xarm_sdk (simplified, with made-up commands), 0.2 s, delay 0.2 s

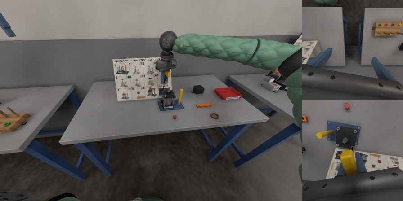R 709 -12 195, 1 0 -100, -58 81 0, 17. L 546 656 448, 0 0 -100, 0 100 0, 110. Base. Camera 144 13 503, 76 8 -65, 10 -99 0
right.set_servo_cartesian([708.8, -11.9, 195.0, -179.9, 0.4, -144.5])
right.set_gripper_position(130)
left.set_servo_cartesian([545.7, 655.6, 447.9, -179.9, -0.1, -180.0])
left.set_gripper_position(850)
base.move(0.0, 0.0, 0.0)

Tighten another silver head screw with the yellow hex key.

right.set_servo_cartesian([709.3, -13.2, 193.5, -180.1, 0.0, -192.9])
right.set_gripper_position(6)
left.set_servo_cartesian([545.9, 655.5, 447.8, -180.0, -0.1, -180.0])
